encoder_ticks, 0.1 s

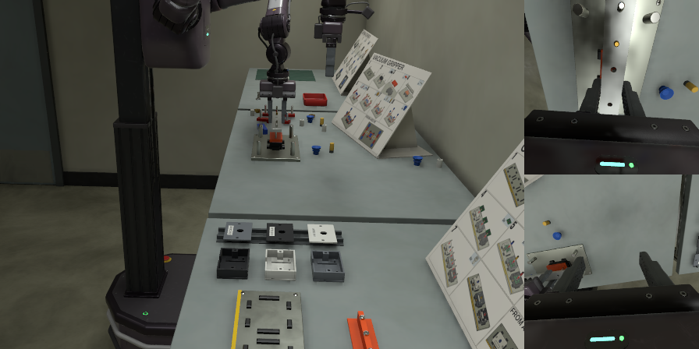R joints 147 45 -145 94 -79 35 130, 494 -351 1155, 0 0 -100, -10 -100 0, 79. L joints 103 -6 -112 97 -65 10 102, 364 -94 950, 0 0 -100, 100 -1 0, 29. Torso joints 784. Base. Camera 341 -1742 1390, -1 93 -36, 100 2 2
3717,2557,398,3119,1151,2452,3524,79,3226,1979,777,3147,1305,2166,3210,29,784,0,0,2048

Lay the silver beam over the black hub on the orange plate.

3717,2557,398,3120,1150,2452,3524,79,3219,1978,772,3145,1309,2160,3209,0,784,0,0,2048
